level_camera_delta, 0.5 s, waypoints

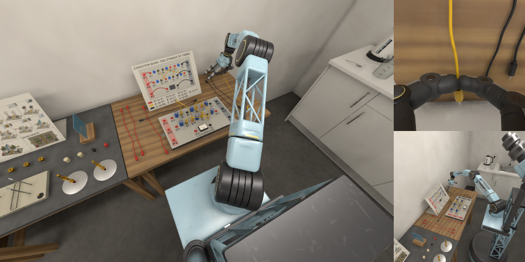R 189 734 1060, -15 98 14, -90 -7 -44, 0, tips 0 -13 158, 30 126 156, 0 7 161, -30 123 159. Base. Camera 789, 0 83 56, 100 0 0

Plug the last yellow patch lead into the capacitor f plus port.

R519462457486518495501t500507496i500500500m500487492r500505495 B500500500
